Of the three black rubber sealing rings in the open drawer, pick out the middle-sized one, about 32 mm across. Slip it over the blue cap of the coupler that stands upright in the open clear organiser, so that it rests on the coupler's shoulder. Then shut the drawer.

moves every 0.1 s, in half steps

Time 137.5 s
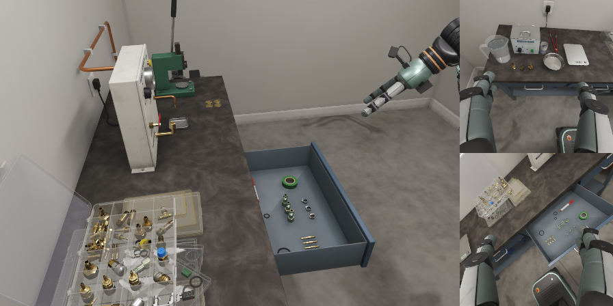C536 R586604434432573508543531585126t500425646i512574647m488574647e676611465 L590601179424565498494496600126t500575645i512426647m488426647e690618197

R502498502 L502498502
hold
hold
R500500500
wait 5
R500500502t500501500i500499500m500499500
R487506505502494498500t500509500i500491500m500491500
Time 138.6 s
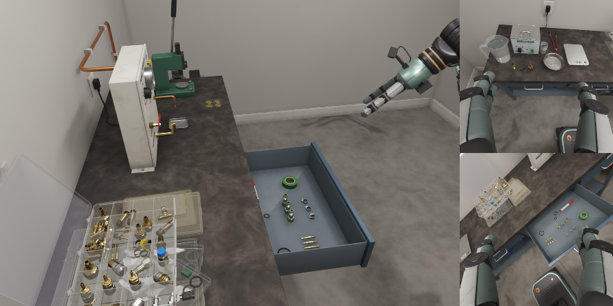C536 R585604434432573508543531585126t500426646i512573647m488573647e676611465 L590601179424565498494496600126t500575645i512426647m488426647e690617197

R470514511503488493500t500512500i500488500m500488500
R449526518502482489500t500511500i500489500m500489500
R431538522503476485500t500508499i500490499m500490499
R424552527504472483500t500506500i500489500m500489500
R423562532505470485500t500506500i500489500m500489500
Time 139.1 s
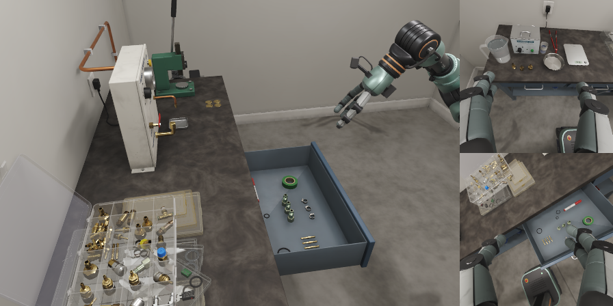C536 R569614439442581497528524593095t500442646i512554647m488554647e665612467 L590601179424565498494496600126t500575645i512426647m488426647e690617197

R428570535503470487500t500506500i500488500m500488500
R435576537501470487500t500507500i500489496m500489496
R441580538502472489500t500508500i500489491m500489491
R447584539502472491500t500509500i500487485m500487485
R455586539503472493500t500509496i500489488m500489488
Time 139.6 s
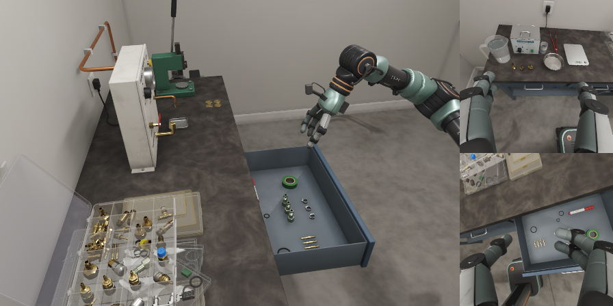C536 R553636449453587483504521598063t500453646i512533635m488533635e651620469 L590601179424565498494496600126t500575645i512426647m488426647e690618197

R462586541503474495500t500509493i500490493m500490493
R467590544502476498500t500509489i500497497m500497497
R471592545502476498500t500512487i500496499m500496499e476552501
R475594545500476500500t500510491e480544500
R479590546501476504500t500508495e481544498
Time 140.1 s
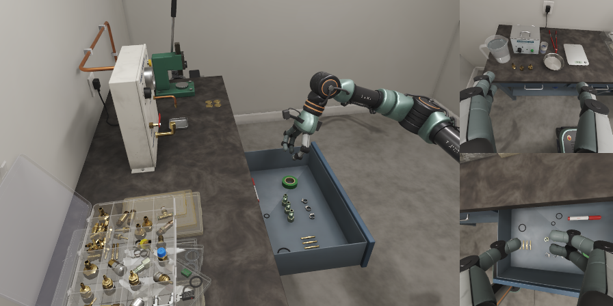C536 R544661460460588474482521596039t500470630i512526631m488526631e643633470 L590601179424565498494496600126t500575645i512426647m488426647e690618197

R484584540501478506500t500500503i500498500m500498500e479556499
R490576539501482506500t500504501i500492497m500492497e489532498
R492576539502484508500t500501499i500500501m500500501e502504500
R498582546503482512500t500502498i500502501m500502501e502498500
R496590548502480516500t500501498
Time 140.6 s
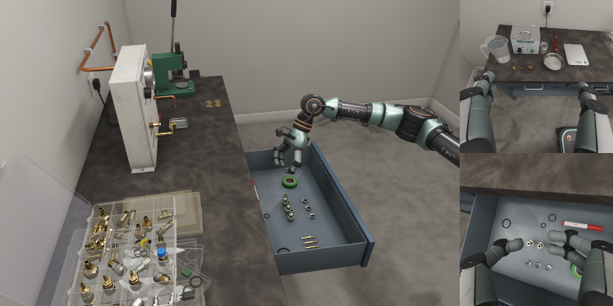C536 R541684472459585467463517591035t500473630i512524631m488524631e642640470 L590601179424565498494496600126t500575645i512426647m488426647e690617198

R494596548500480520500
R487598542501482524500
R481596535502484528500
R474590520503486530500
R464574506501488531500
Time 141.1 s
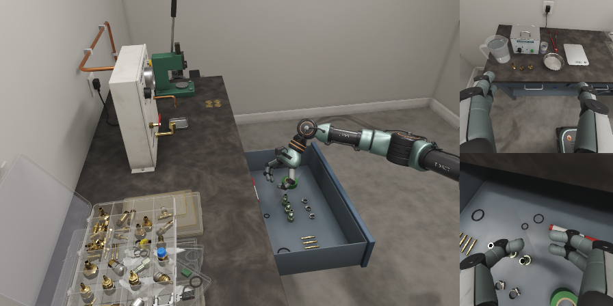C536 R536709480445573460447506584035t500474629i512525631m488525631e638661466 L590601179424565498494497600126t500575645i512426647m488426647e690617198

R464552494500492527500
R469532489500496520500
R479516490503498512500
hold
hold
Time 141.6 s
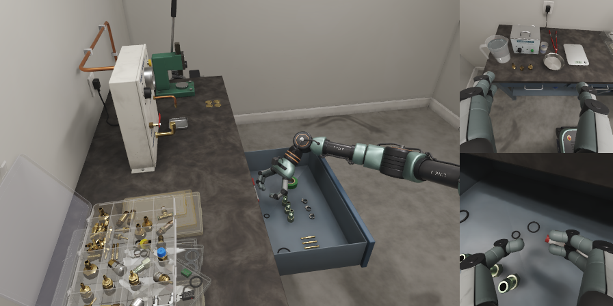C536 R529716478438566458444499583035t500474629i512525631m488525631e633670460 L590601179424565498494496600126t500575645i512426647m488426647e690617198

R502496500
hold
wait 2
R504496501
hold
hold
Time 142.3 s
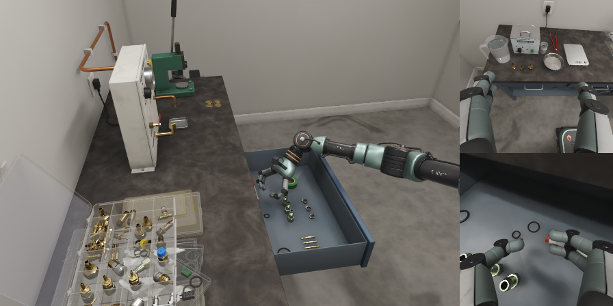C536 R530715479438566458444499583035t500474629i512525631m488525631e633670461 L590601179424565498494496600126t500575645i512426647m488426647e690617198

hold
R488508490504500501500
R475520479513498501500
R462530466519498502500
R453536457523498501500
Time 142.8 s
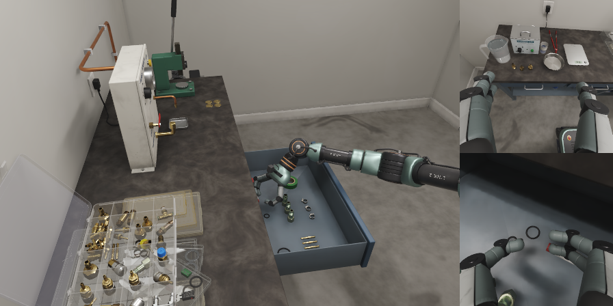C536 R523721473437570465443490581035t500474629i512525631m488525631e631674458 L590601179424565498494497600126t500575645i512426647m488426647e690617198

R460530460521498501500
R475518471515500503500
R491508486
hold
hold
hold
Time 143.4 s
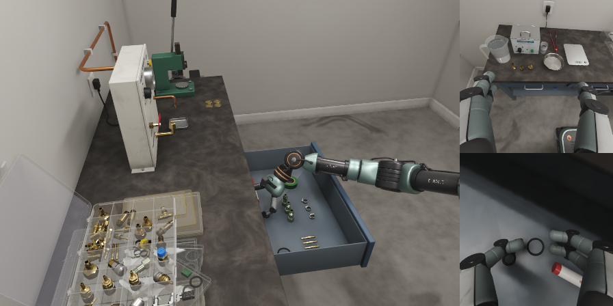C536 R518724468437572471443482580035t500474629i512525631m488525631e628679454 L590601179424565498494496600126t500575645i512426647m488426647e690617198

R502508502
R502518502
R500520502502500500500
R500516500
hold
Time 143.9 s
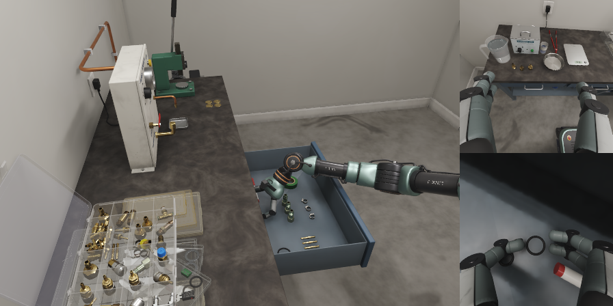C536 R518728469437572471443482580034t500474629i512525631m488525631e627680452 L590601179424565498494496600126t500575645i512426647m488426647e690617198

hold
R502504502t500499501
hold
Rt500505501i500496500m500496500
R502502502i500495500m500495500
R502500502500500500500i500495500m500495500
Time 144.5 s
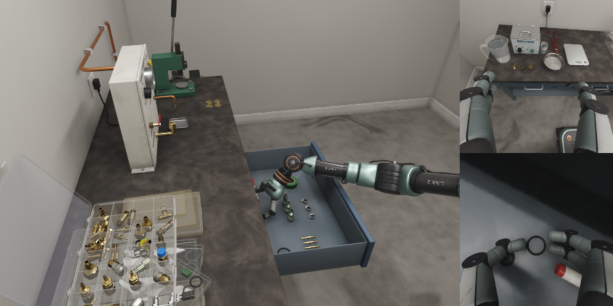C536 R518728468437572471443482580031t500476629i512524631m488524631e627680452 L590601179424565498494496600126t500575645i512426647m488426647e690617198

Rt500503500i500495500m500495500
Rt500502500i500496500m500495500
Rt500502500
Rt500498499i500500499m500500499
Rt500499499i500499499m500499499
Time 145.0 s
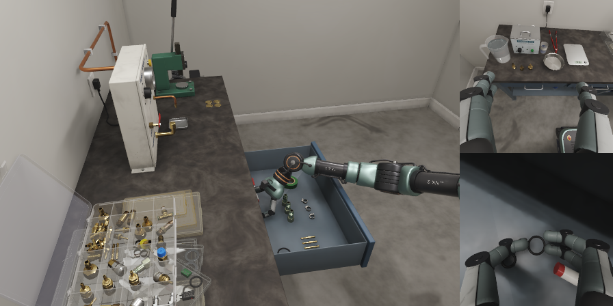C536 R518728469437572471442482580022t500480630i512518631m488519631e627680452 L590601179424565498494496600126t500575645i512426647m488426647e690617198

Ri500499500m500499500
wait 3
R502500500t500501500
Rm500498500
hold
R502498500
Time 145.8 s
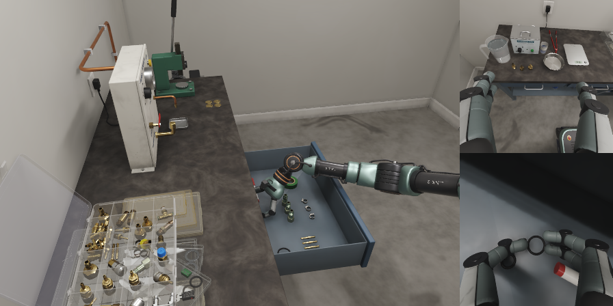C536 R518728469437572471442482580022t500479629i512517631m488519630e627680452 L590601179424565498494496600126t500575645i512426647m488426647e690617198

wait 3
R502496500
hold
Ri500499500
R500496500
hold
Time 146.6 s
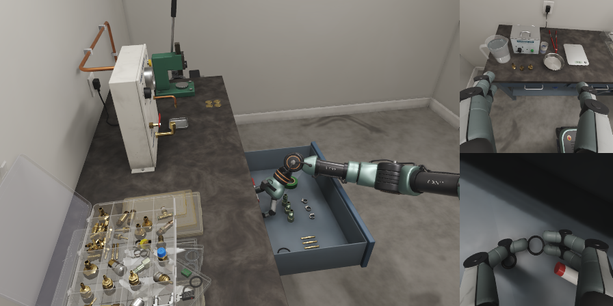C536 R518728469437572471442482580021t500479629i512516631m488518631e627680453 L590601179424565498494496600126t500575645i512426647m488426647e690617198

R502494500t500501500m500499500
R502490500
R502486502
R502482500
R502480500
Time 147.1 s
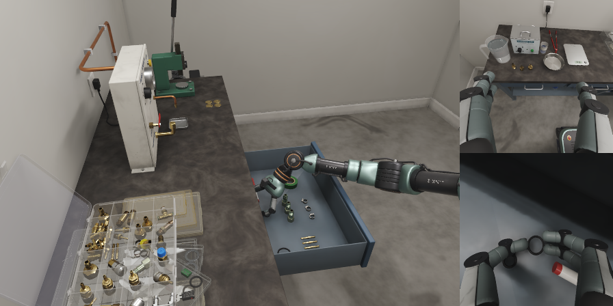C536 R518725468437572471442482580020t500480629i512516630m488518631e628679453 L590601179424565498494496600126t500575645i512426647m488426647e690617198

Rm500499500
hold
Rt500501500i500499500
hold
R502494502
R503480503m500499500
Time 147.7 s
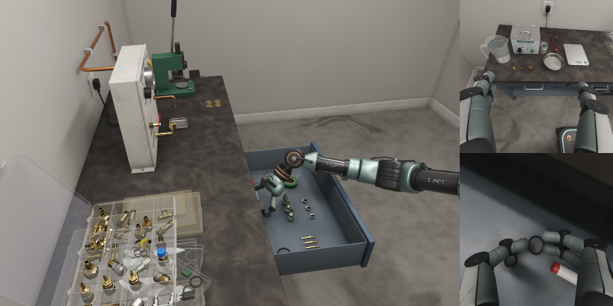C536 R518723469437572471442482580019t500480629i512515630m488517631e628678454 L590601179424565498494496600126t500575645i512426647m488426647e690617198

R508464508498498500500
R522448524492494502500t500501500
R536438543487492505500
R547430555483490506500m500499499
R547422555480488504500m500498499
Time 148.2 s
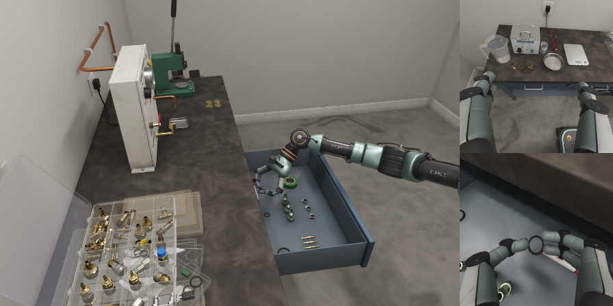C536 R526708478437567460438488577018t500481630i512515630m488517631e631670460 L590601179424565498494496600126t500575645i512426647m488426647e690617198

R533410540480492502500
R513404513480496500500m500499500
R486408483484504500500
R462418457487510499500
R450430440491514498500i500499500
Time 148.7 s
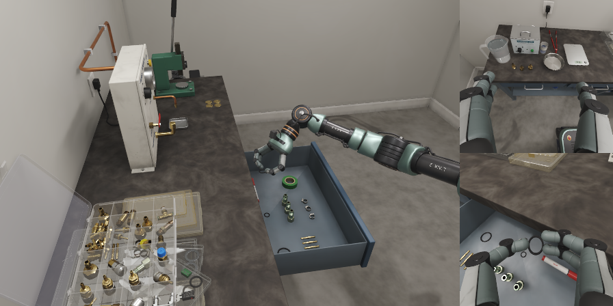C536 R525687477437560451438499579018t500481630i512515630m488516631e627662462 L590601179424565498494497600126t500575645i512426647m488426647e690617198

R442434433493518497500
R441438431495518497500
R441438431495518497500
R442440433496516499500m500499499
R441438431494516499500
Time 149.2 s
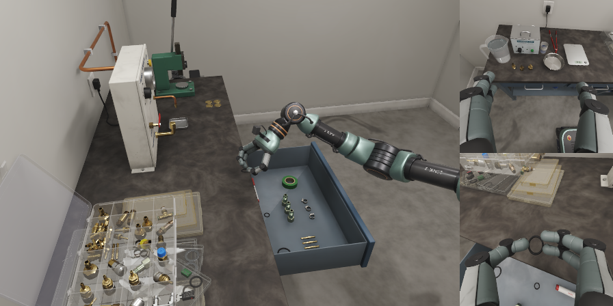C536 R509670459431560459452505587018t500481630i512514630m488516631e618664455 L590601179424565498494497600126t500575645i512426647m488426647e690617198

R441440431494516499500
R443442431496516499500m500499500
R442444425498514500500
R444450424498512500500
R446454422500510502500
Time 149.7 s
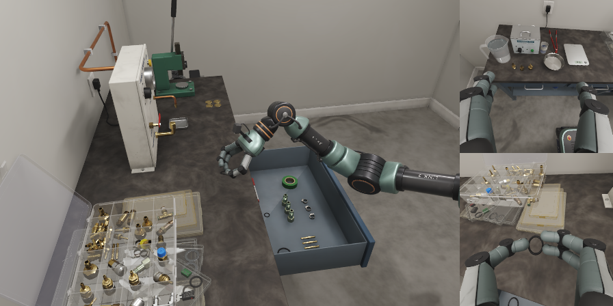C536 R493656440427559466464509593017t500481630i512514630m488516631e600664440 L590601179424565498494497600126t500575645i512426647m488426647e690617198

R447458418503508503500
R447466411505506505500
R451476409507502505500
R454486404510498506500
R458494405514494507500
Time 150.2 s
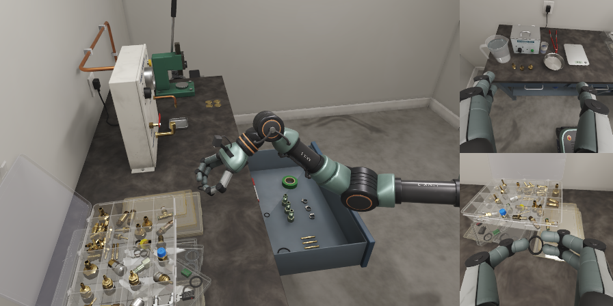C536 R477648414423558472466501594017t500481630i512514630m488516631e587660420 L590601179424565498494496600126t500575645i512426647m488426647e690617198

R460498404516490509500 L502498502
R460502404514490509500
R457504409514492507500
R455508418512494506500
R453510429509494504500
